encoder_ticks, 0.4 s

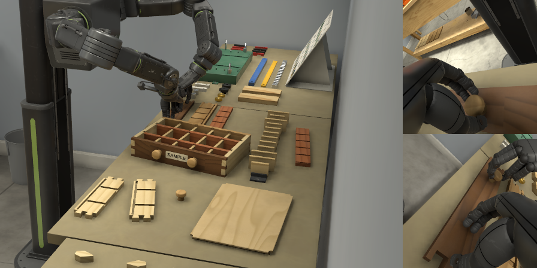R joints 97 51 -122 122 96 -34 -29, 380 -104 26, 0 -6 -100, 0 100 -6, 38, tips 13 14 104, 20 64 106, 5 64 105, -8 34 56, -18 33 50. L joints 99 30 -121 102 134 -58 -94, 383 66 35, 1 1 -100, 79 62 1, 28, tips 12 -19 105, 20 -60 106, 5 -59 105, -8 -36 47, -18 -35 43. Torso joints 722. Base. Camera 883 -1866 720, -20 91 -38, 97 23 4
3155,2624,662,3436,3146,1658,1719,38,13,14,104,20,64,106,5,64,105,-8,34,56,-18,33,50,3171,2394,666,3212,3570,1388,977,28,12,-19,105,20,-60,106,5,-59,105,-8,-36,47,-18,-35,43,722,0,0,2048

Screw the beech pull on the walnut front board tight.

3155,2617,656,3431,3134,1654,1727,40,13,14,104,20,65,106,5,67,106,-9,34,55,-18,33,50,3298,2484,504,3428,3279,1827,1706,30,13,-18,105,20,-60,106,5,-61,105,-8,-33,50,-18,-33,45,719,0,0,2048
